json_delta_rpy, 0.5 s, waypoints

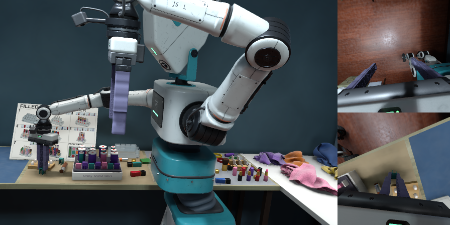R 567 -449 816, 0 -1 -100, 86 -51 0, 17. L 306 398 1241, 0 0 -100, 0 -100 0, 128. Base. Camera 354 1068 1390, -22 -96 -18, -97 21 9

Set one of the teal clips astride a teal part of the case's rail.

{"right": {"position": {"x": -59.2, "y": 8.7, "z": 81.2}, "rotation": {"roll": 0.1, "pitch": -0.6, "yaw": -11.2}, "grip": 0.00}, "left": {"position": {"x": -0.2, "y": 0.1, "z": 0.1}}, "base": {"forward": -0.1, "left": 0.0, "turn_left": 0.0}}
